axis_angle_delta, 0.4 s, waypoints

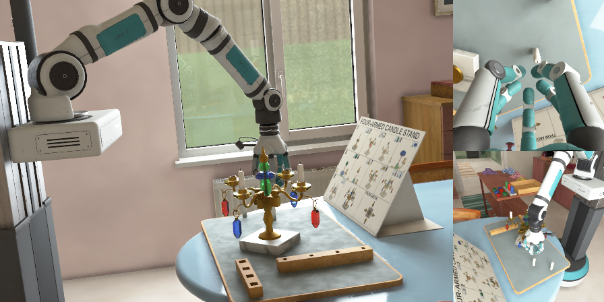R 585 313 141, -1 0 -100, 97 24 -1, 25, tips 0 -20 146, 19 -6 147, 12 16 147, -12 17 146, -19 -6 146. Base. Camera 434 -1369 543, 1 99 -17, 100 -3 -9

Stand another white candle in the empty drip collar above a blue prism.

position: -0.2 2.0 -3.3; rotation: 0.64 -0.76 -0.06 0.6; gripper: 2.4; thumb: 0.0 0.0 0.0; index: -0.1 0.0 -0.1; middle: 0.0 0.0 0.0; ring: 0.0 0.0 0.0; little: 0.0 0.0 0.0
base: 0.0 0.0 0.0
